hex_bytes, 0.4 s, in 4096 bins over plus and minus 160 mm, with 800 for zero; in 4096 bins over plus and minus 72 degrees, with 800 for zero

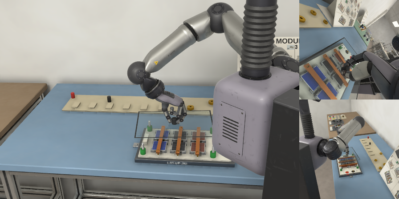R 51 587 1014, 3 100 0, 100 -3 -2, 11, tips 13 28 104, 20 51 105, 6 51 106, -9 35 47. Base. Camera 694, -2 45 89, 100 5 0

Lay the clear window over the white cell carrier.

7F584E8488047F7855FFF800800800800800800800800800800800800800800800
